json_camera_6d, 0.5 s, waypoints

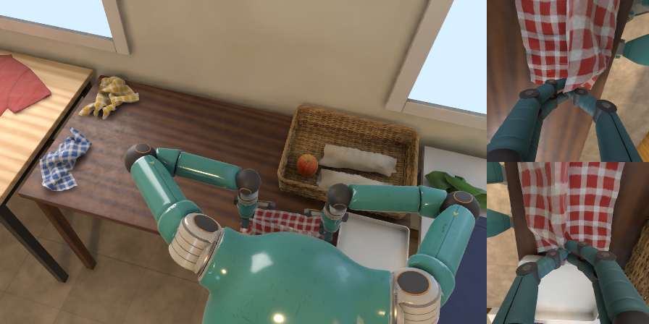R 262 228 1342, -1 57 82, 12 -82 57, 0, tips 0 -8 146, 12 4 146, -12 5 147. L 12 189 1363, 0 57 82, -19 81 -56, 0, tips 0 6 146, 12 -6 147, -12 -6 147. Base. Camera 2050, 2 -58 -81
{"right": {"position": [0.262, 0.228, 1.342], "rotation": [-0.993, -0.101, 0.057, 0.116, -0.816, 0.566], "gripper": 0.000, "thumb": [0.000, -0.008, 0.146], "index": [0.012, 0.004, 0.146], "middle": [-0.012, 0.005, 0.147]}, "left": {"position": [0.012, 0.189, 1.363], "rotation": [0.981, 0.162, -0.107, -0.194, 0.806, -0.559], "gripper": 0.000, "thumb": [0.000, 0.006, 0.146], "index": [0.012, -0.006, 0.147], "middle": [-0.012, -0.006, 0.147]}, "base": [0.000, 0.000, 0.000]}

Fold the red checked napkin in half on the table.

{"right": {"position": [0.268, 0.215, 1.372], "rotation": [-0.994, -0.085, 0.061, 0.105, -0.850, 0.516], "gripper": 0.000, "thumb": [0.000, -0.001, 0.143], "index": [0.012, 0.000, 0.145], "middle": [-0.012, -0.003, 0.144]}, "left": {"position": [0.018, 0.179, 1.390], "rotation": [0.985, 0.140, -0.105, -0.174, 0.842, -0.511], "gripper": 0.000, "thumb": [0.000, -0.003, 0.142], "index": [0.012, 0.001, 0.144], "middle": [-0.012, 0.001, 0.145]}, "base": [0.000, 0.000, 0.000]}
